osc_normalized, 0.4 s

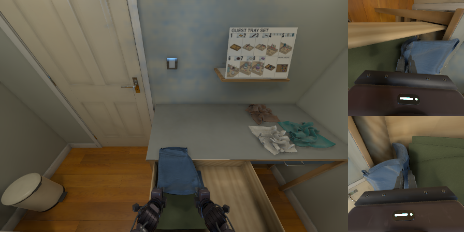R 323 -129 764, 65 14 -75, -75 1 -66, 10. L 324 65 765, 64 -16 -75, 76 0 65, 7. Base. Head 0 43. Camera 135 0 1515, 73 0 -68, 0 -100 0

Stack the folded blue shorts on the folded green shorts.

[-0.143, -0.015, -0.060, 0.000, 0.173, -0.001, 0.90, -0.144, -0.013, -0.052, 0.000, 0.171, 0.000, 0.92, 0.000, 0.000, 0.000, 0.000, 0.000]
